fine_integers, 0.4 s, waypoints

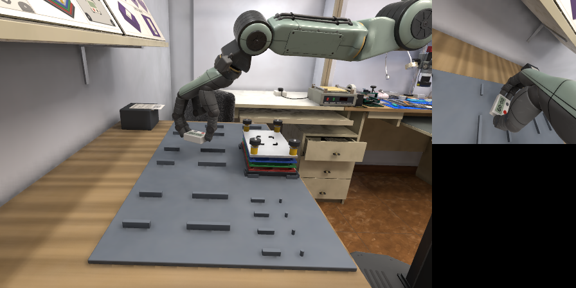R 708 132 85, 1 0 -100, 93 -36 1, 49, tips 19 21 149, 31 90 150, 8 90 150, -14 52 68. Base. Camera 570 716 281, 14 -92 -36, -99 -16 3
70758,13165,8504,25841,17806,84,4937,1906,2133,14870,3090,8976,15010,813,8984,15006,-1426,5150,6772,0,0,0

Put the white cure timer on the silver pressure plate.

63234,11611,9822,29145,11605,-59,3451,2023,3323,14648,2979,8370,14952,794,8351,14867,-1429,5154,6765,12,0,-2
